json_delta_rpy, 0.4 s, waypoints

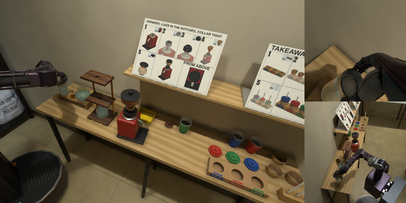R 472 117 155, 0 0 -100, 87 49 0, 54, tips 13 6 105, 20 71 105, 5 72 106, -9 36 47, -18 35 43. Base. Camera 321 -1040 867, 53 56 -64, 77 -62 10

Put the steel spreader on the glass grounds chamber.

{"arm": {"position": {"x": 0.3, "y": 0.1, "z": -6.8}, "grip": 0.67, "thumb": {"thumb_x": 0.0, "thumb_y": -1.6, "thumb_z": 0.0}, "index": {"index_x": 0.0, "index_y": 0.5, "index_z": 0.0}, "middle": {"middle_x": 0.0, "middle_y": 0.5, "middle_z": 0.0}, "ring": {"ring_x": -0.1, "ring_y": 0.2, "ring_z": -0.4}, "little": {"little_x": 0.3, "little_y": 0.0, "little_z": 0.1}}, "base": {"forward": 0.0, "left": 0.1, "turn_left": 0.0}}
